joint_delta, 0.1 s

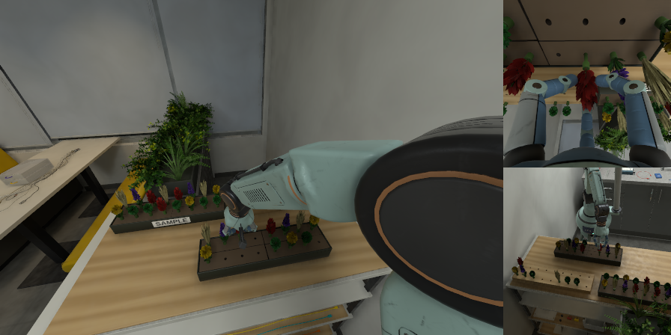R joints -23 9 113 -20 33 -21, 458 162 152, 33 0 -94, 49 86 17, 32, tips 0 -25 145, 20 11 145, -21 12 145. Torso joints 270. Base. Camera 60 193 660, 83 -16 -54, -19 -98 0

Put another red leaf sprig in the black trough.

R500503501498496502485t500506498i494496498m508495497 B500500500
